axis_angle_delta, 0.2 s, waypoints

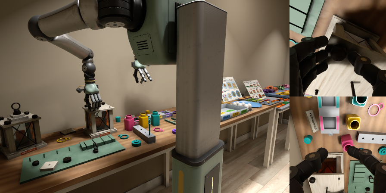R 478 -198 324, -1 0 -100, -100 7 1, 29, tips 0 -24 145, 23 102 129, 0 23 146, -23 101 131. L 516 148 188, 0 0 -100, 97 25 0, 30, tips 0 25 145, 23 -23 147, 0 -23 147, -23 -22 146. Base. Camera -416 543 426, 74 -65 -18, -66 -75 -2

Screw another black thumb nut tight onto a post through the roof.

right position: 0.0 0.0 0.0; gripper: 3.0; thumb: 0.0 -0.1 0.0; index: 0.0 -0.1 0.0; middle: 0.0 0.0 0.0; ring: 0.0 0.3 -0.3
left position: 0.0 -0.1 0.0; rotation: 0.00 0.00 1.00 29.0; gripper: 3.0; thumb: 0.0 0.1 0.0; index: 0.0 0.0 -0.1; middle: 0.0 0.0 0.0; ring: 0.0 0.0 0.0
base: 0.0 0.0 0.0
